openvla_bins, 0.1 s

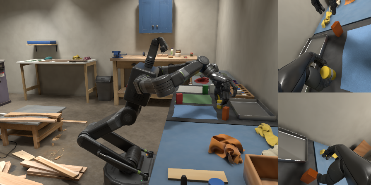R 475 15 1265, 21 97 7, 74 -12 -67, 52, tips 15 13 124, 23 81 126, 6 80 125, -10 40 66, -21 39 60. L 516 62 1488, 1 97 24, -51 -20 84, 29, tips 15 -22 124, 24 -67 125, 7 -66 126, -10 -40 61, -21 -40 55. Base. Camera 459, -2 -97 -24

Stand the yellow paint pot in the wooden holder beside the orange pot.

128 128 128 128 128 128 139 128 128 128 128 128 128 128 128 128 128 128 128 128 128 128 128 128 128 128 128 128 38 128 128 128 128 128 128 128 128 128 128 128 127 128 128 127 128 128 128
